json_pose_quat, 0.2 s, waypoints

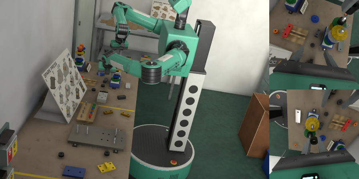R 441 64 997, 6 -15 -99, 94 35 0, 25. L 500 188 915, 5 -57 -82, -100 -8 0, 73. Base. Camera 489 2007 1771, -9 -89 -46, -99 3 15
{"right": {"position": [0.441, 0.064, 0.997], "rotation": [0.066, 0.570, 0.817, -0.047], "gripper": 0.025}, "left": {"position": [0.500, 0.188, 0.915], "rotation": [0.202, 0.703, -0.646, 0.220], "gripper": 0.073}, "base": [0.000, 0.000, 0.000]}

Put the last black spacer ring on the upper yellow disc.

{"right": {"position": [0.437, 0.078, 0.994], "gripper": 0.001}, "left": {"position": [0.499, 0.188, 0.915], "rotation": [0.201, 0.702, -0.646, 0.221]}}
